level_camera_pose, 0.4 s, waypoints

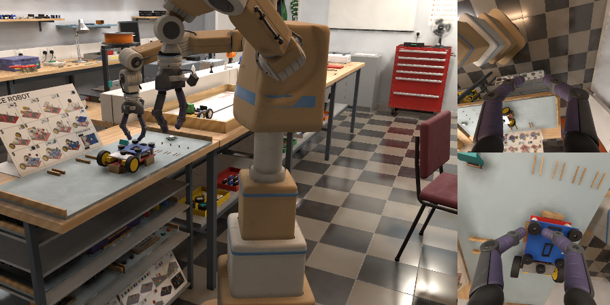R -365 492 1644, 1 100 1, 95 -1 -32, 25, tips 0 -21 145, 0 21 146. L -141 287 1070, 0 100 1, -57 0 -82, 31, tips 0 24 146, 0 -23 147. Base. Camera 588, 0 32 95, 100 -2 0
R409623661501600501595499468025t500500500i500500500 L465572517500600501443500418031t500500500i500500500 B500500500

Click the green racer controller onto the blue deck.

R409616661501600501595499468030t500498501i500502500
